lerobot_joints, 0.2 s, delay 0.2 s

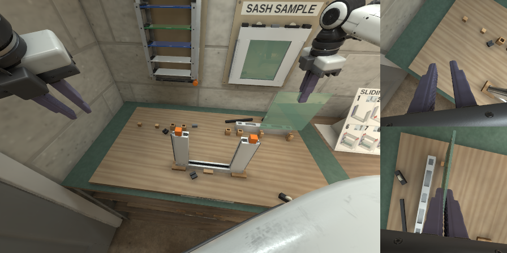R joints 130 77 -121 81 87 -105 116, 399 -591 271, -8 -18 -98, -91 42 0, 4. L joints 130 36 -103 111 -81 81 -93, 480 131 362, 43 0 -90, 22 -97 11, 23. Torso joints 357. Base. Head -21 46. Camera 145 -29 568, 65 -25 -72, -36 -93 0
{"right_j1.pos": 130.3, "right_j2.pos": 76.6, "right_j3.pos": -121.0, "right_j4.pos": 81.1, "right_j5.pos": 86.8, "right_j6.pos": -104.9, "right_j7.pos": 115.5, "right_grip.pos": 3, "left_j1.pos": 130.1, "left_j2.pos": 36.3, "left_j3.pos": -103.5, "left_j4.pos": 110.9, "left_j5.pos": -80.8, "left_j6.pos": 81.4, "left_j7.pos": -93.4, "left_grip.pos": 18, "t1.pos": 357.2, "forward.pos": 0.0, "left.pos": 0.0, "turn_left.pos": 0.0, "pan.pos": -21.2, "tilt.pos": 45.8}

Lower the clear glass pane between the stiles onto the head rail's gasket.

{"right_j1.pos": 134.8, "right_j2.pos": 77.6, "right_j3.pos": -114.8, "right_j4.pos": 93.2, "right_j5.pos": 88.4, "right_j6.pos": -110.8, "right_j7.pos": 100.4, "right_grip.pos": 0, "left_j1.pos": 130.1, "left_j2.pos": 36.3, "left_j3.pos": -103.5, "left_j4.pos": 111.0, "left_j5.pos": -80.8, "left_j6.pos": 81.4, "left_j7.pos": -93.3, "left_grip.pos": 18, "t1.pos": 357.4, "forward.pos": 0.0, "left.pos": -0.1, "turn_left.pos": 0.0, "pan.pos": -21.1, "tilt.pos": 45.8}
